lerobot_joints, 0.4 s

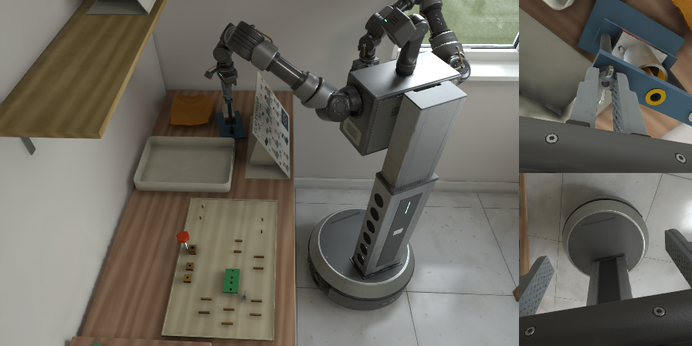R joints 123 11 -110 129 -60 17 -153, 378 -87 995, 0 0 -100, 0 -100 0, 110. L joints -34 137 12 95 -54 35 39, 493 520 1034, 0 0 -100, 100 5 0, 15. Torso joints 699. Base. Camera -889 913 2063, 64 -24 -73, -38 -93 -2
{"right_j1.pos": 123.0, "right_j2.pos": 11.2, "right_j3.pos": -109.9, "right_j4.pos": 129.4, "right_j5.pos": -59.6, "right_j6.pos": 17.1, "right_j7.pos": -152.9, "right_grip.pos": 100, "left_j1.pos": -34.3, "left_j2.pos": 137.2, "left_j3.pos": 12.1, "left_j4.pos": 94.6, "left_j5.pos": -54.2, "left_j6.pos": 34.9, "left_j7.pos": 39.0, "left_grip.pos": 13, "t1.pos": 698.8, "forward.pos": 0.0, "left.pos": 0.0, "turn_left.pos": 0.0}

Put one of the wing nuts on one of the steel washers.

{"right_j1.pos": 123.0, "right_j2.pos": 11.1, "right_j3.pos": -110.0, "right_j4.pos": 129.3, "right_j5.pos": -59.6, "right_j6.pos": 17.2, "right_j7.pos": -152.9, "right_grip.pos": 100, "left_j1.pos": -34.8, "left_j2.pos": 137.0, "left_j3.pos": 12.1, "left_j4.pos": 94.7, "left_j5.pos": -53.8, "left_j6.pos": 34.3, "left_j7.pos": 39.2, "left_grip.pos": 9, "t1.pos": 698.8, "forward.pos": -0.1, "left.pos": 0.0, "turn_left.pos": 0.0}
